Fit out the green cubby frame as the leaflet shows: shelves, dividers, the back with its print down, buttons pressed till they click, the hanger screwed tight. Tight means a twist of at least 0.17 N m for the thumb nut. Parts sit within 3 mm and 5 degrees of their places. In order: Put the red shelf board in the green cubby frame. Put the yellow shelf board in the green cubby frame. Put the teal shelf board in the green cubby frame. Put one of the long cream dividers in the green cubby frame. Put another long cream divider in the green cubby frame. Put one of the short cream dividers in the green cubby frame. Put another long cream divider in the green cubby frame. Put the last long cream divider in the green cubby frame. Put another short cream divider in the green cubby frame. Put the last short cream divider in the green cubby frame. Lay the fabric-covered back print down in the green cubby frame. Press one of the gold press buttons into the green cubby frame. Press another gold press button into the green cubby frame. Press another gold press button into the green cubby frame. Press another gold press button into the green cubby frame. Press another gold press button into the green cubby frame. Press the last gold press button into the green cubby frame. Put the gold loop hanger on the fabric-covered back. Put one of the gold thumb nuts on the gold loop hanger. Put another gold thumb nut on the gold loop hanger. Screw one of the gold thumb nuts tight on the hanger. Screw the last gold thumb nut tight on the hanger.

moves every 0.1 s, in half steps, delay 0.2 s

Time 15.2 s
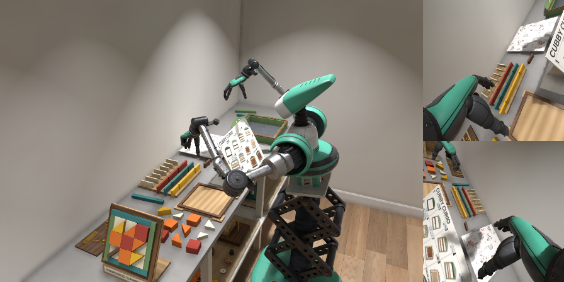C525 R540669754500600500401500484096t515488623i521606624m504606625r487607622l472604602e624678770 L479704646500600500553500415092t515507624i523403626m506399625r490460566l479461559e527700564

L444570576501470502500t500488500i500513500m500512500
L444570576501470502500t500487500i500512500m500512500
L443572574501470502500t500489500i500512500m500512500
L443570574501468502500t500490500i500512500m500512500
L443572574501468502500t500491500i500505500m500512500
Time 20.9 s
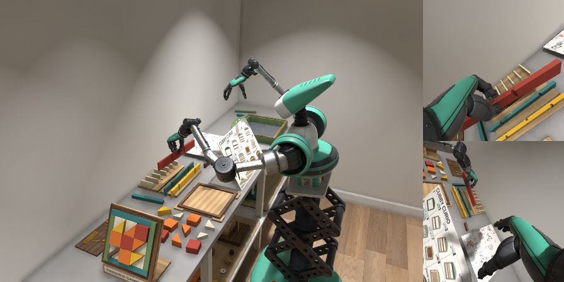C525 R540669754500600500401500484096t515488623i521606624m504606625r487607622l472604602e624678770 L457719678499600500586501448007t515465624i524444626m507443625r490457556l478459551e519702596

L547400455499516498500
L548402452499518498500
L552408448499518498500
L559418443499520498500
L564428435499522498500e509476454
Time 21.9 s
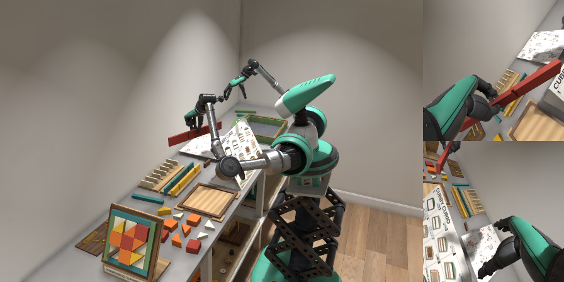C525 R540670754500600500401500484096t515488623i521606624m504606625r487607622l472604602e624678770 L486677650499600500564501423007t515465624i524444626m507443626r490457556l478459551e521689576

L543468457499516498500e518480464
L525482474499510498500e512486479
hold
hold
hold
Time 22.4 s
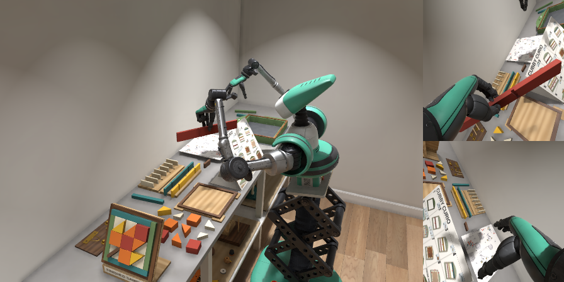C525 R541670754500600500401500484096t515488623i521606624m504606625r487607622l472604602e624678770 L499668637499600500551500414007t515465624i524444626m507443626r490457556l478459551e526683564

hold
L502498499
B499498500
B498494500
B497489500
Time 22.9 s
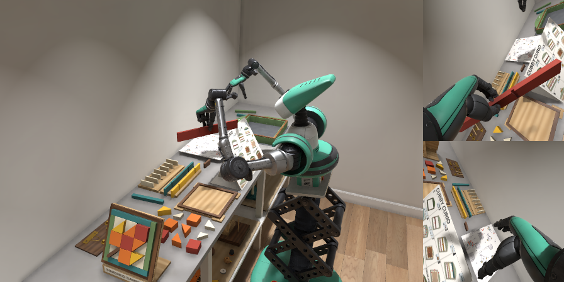C525 R540669754500600500401500484096t515488623i521606624m504606625r487607622l472604602e624678770 L499668637500600500551500414007t515465624i524444626m507443625r490457556l478459551e526683564

B496484500
B495480500
B493475500
B492471500
B491467500
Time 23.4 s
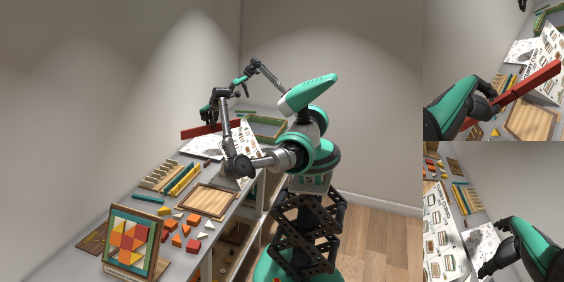C525 R545670760500600500401500484096t515488623i521606624m504606625r487607622l472604602e628678775 L504668643500600500551500414007t515465624i524444626m507443625r490457556l478459551e530683568

B490463500
B489459500
B488456501
B487453501
B486450500
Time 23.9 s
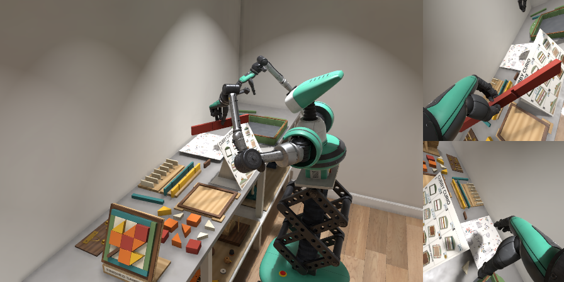C525 R557669774500600500401500484096t515488623i521606624m504606625r487607622l472604602e639678788 L516668657500600500551500414007t515465624i524444626m507443625r490457556l478459551e542683582

B486447500
B485445500
B484443500
Li500504499l500499500 B484441500
B484440501
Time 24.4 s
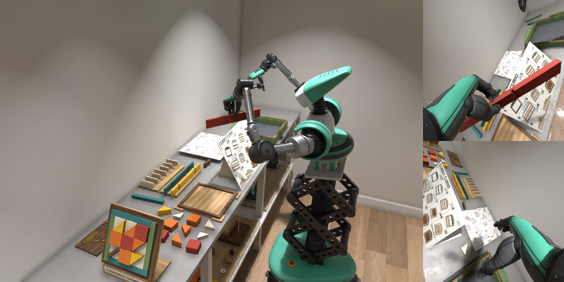C525 R575670795500600500401500484096t515488623i521606624m504606625r487607622l472604602e656678809 L534668678500600500551500414007t515465624i524444626m507443625r490457556l478459551e559683602

B483439501
B483439500
B483438500
B483439500
B483439500
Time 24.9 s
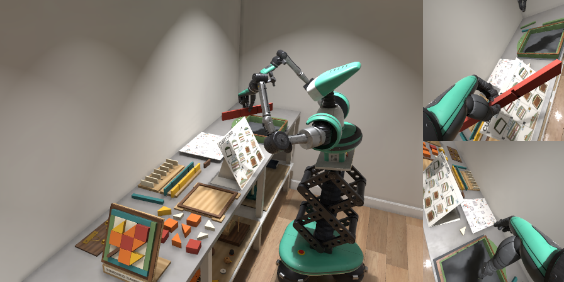C525 R596669819500600500401500484096t515488623i521606624m504606625r487607622l472604602e677678833 L555668702500600500551500414007t515465624i524443626m507443626r490457556l478458551e580683626

B484440500
B484441500
B485443500
B485446500
B486448501
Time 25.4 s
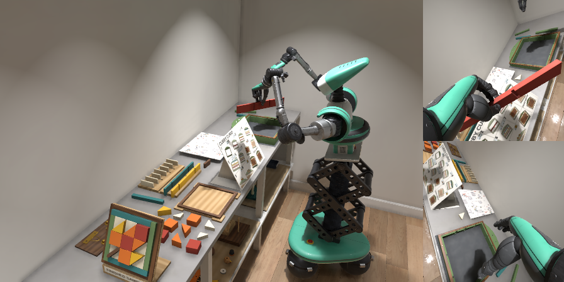C525 R616670843500600500401500484096t515488623i521606624m504606625r487607622l472604602e698678857 L576668726500600500551500414007t515465624i524443626m507443626r490457556l478458551e601683650

B486450500
B487453500
B488457500
B489460501
B490463500
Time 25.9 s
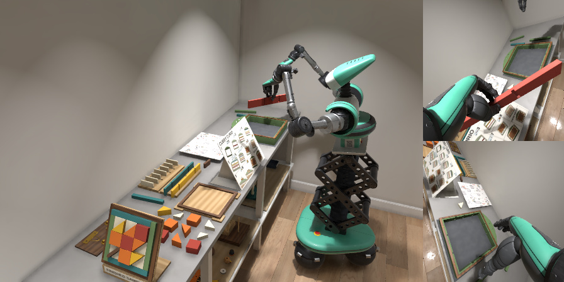C525 R634670863500600500401500484096t515488623i521606624m504606625r487607622l472604602e715678877 L593667746500600500551500414007t515465624i524443626m507443626r490457556l478458551e618683671

B491468500
B493472500
B494476500
B495481500
B496486500
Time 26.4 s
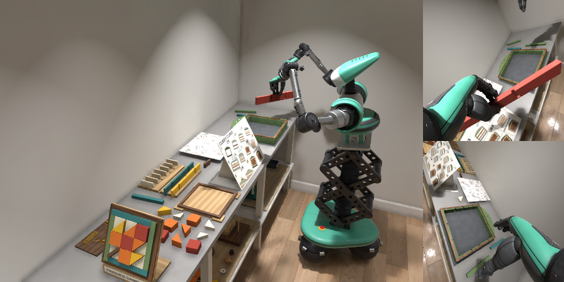C525 R645670876500600500401500484096t515488623i521606624m504606625r487607622l472604602e727678891 L604667759500600500551500414007t515465624i524443626m507443626r490457556l478458551e630683685

Lt502491497i499504498 B497490500
B498494500
hold
hold
L498502501
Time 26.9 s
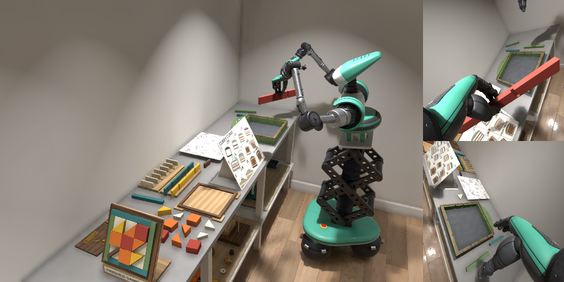C525 R649670881500600500401500484096t515488623i521606624m504606625r487607622l472604602e732678897 L608667764500600500551500414007t516465624i524443625m507443626r490457556l478458551e635683690

L501508511500498500500
L501520526500494500500
L504538549500490500500
L502556568498486501500
L501566581499484503500
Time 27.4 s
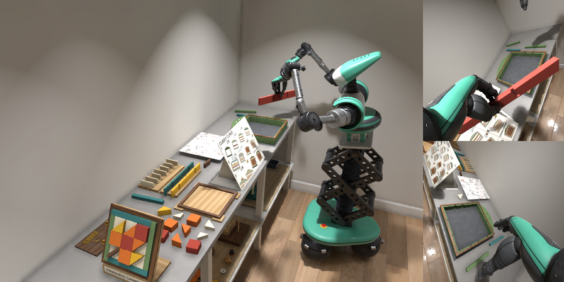C525 R648669881500600500401500484096t515488623i521606624m504606625r487607622l472604602e732678897 L608670767500600500553500415007t516465624i524443625m507443626r490457556l478458551e635683691

L501570586501482502500
L504570587501482502500
L505572589501482502500
L503572590501482502500
L502572588501482502500
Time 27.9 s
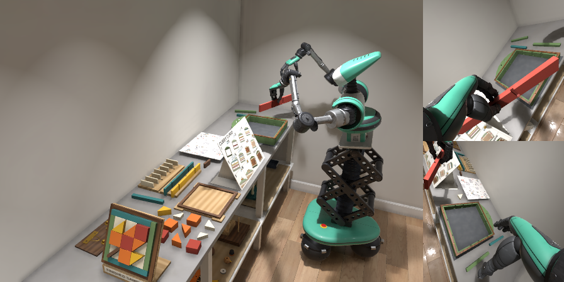C525 R648670881500600500401500484096t515488623i521606624m504606625r487607622l472604602e732678897 L608688788499600499565500424007t516465624i524443625m507443626r490457556l478458551e631688699

L502570588501482502500
L502572588501482502500e490516567
L502572588501482502500e493514568
L502572588501480502500
L502572588501480502500
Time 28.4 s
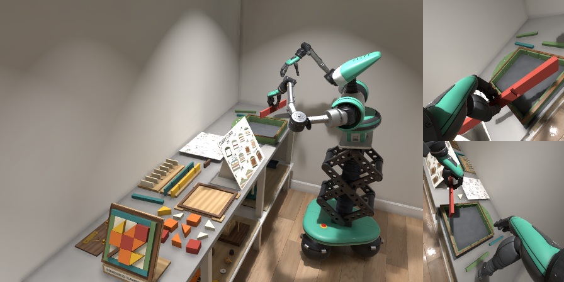C525 R648670881500600500401500484096t515488623i521606624m504606625r487607622l472604602e732678897 L608706810499600498576500435007t516465624i524443625m507443626r490457556l478458551e627693715

L500572589499482503500
L500572589499482503500t500492498m499505497
L502572588501482502500
L503572585501480502500
L501570577501480502500
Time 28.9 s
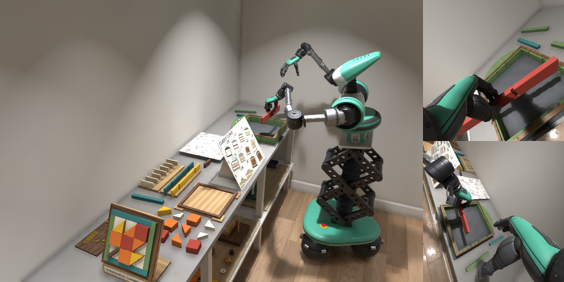C525 R648670881500600500401500484096t515488623i521606624m504606625r487607622l472604602e732678897 L609725833498600497586501448007t516465624i524443625m506444625r490457556l478458551e627698736

L502568559501486502500
L500562538e516516534
L499548516
L497530504
L499514498
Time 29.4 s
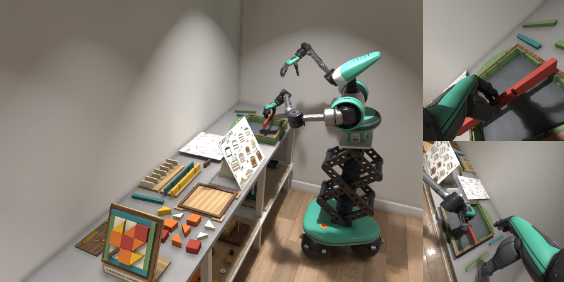C525 R648670881500600500401500484096t515488623i521606624m504606625r487607622l472604602e732678897 L609742848497600497591501458007t516465624i524443625m506444625r490457556l478458551e633704753

Lm500503499
hold
hold
L500504500499504498500
L501510497497510495500
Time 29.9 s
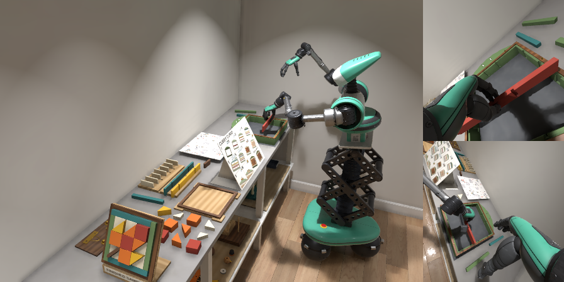C525 R648670881500600500401500484096t515488623i521606624m504606625r487607622l472604602e732678897 L609745848497600497591502458007t516465624i524443625m506443625r490457556l478458551e633705753

L501514497497514495500
L502514499497514495500
L502514499
L502512499
L500508500500498500500
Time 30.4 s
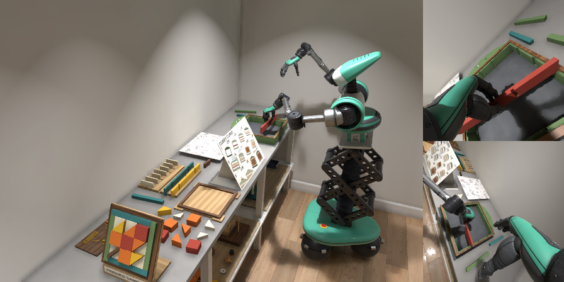C525 R648670881500600500401500484096t515488623i521606624m504606625r487607622l472604602e732678897 L609748848501600495587497450007t516465624i524443625m506443625r490457556l478458551e633706752

L500502500500496500500
L500500500500494500500
L502500499500492500500
L502502499500492500500
L500502500500494500500
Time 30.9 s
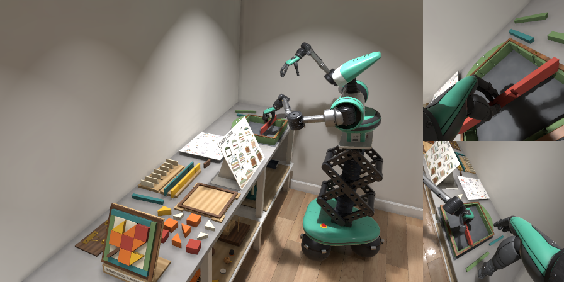C525 R648670881500600500401500484096t515488623i521606624m504606625r487607622l472604602e732678897 L609750848501600495588497453007t516465624i524443625m506443625r490457556l478458551e633707752

L500504500502500499500
L501506502504506498500
L500508500505506497500
L500510500
L503508501504500498500
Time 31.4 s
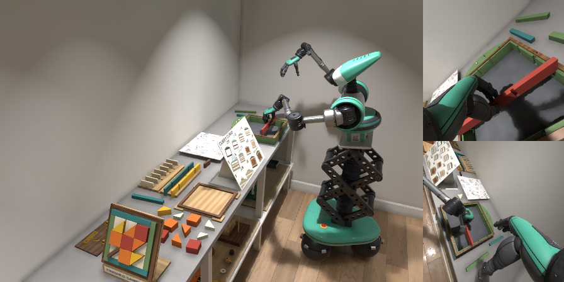C525 R648670881500600500401500484096t515488623i521606624m504606625r487607622l472604602e732678897 L609751848502600497588497453007t516465624i524443625m506443625r490457556l478458551e634708752

hold
L502500499502498499500
L504500498500498500500
L504500498500498500500t499491498
L504500500
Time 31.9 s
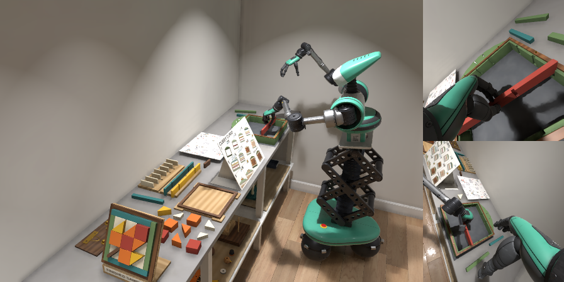C525 R648670881500600500401500484096t515488623i521606624m504606625r487607622l472604602e732678897 L610753848503600499589497454007t516465624i524443625m506443625r490457556l478458551e634709751

L500502500
L498504501502502499500
hold
hold
hold
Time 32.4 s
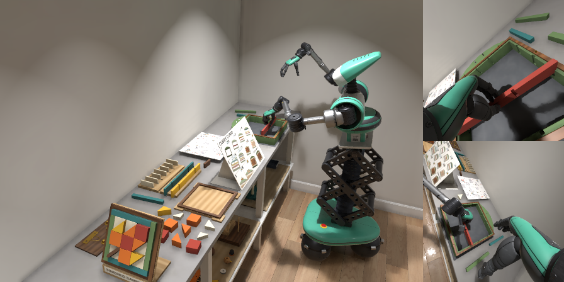C525 R648670881500600500401500484096t515488623i521606624m504606625r487607622l472604602e732678897 L610753848503600500588497454007t515465625i524443625m506443625r490457556l478458551e634710751

L501502502
L501506502502502499500t501491497
L500512500
L499512498
L498508496
L497502495
